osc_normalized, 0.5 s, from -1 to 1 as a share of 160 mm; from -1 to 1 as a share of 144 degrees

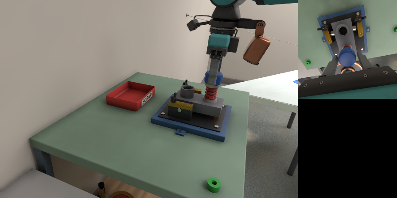R 687 41 991, 0 0 -100, 27 -96 0, 59. Camera 467 611 1190, 56 -71 -43, -77 -63 4

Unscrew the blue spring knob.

[-0.001, -0.001, -0.002, 0.000, 0.000, 0.078, 0.35]
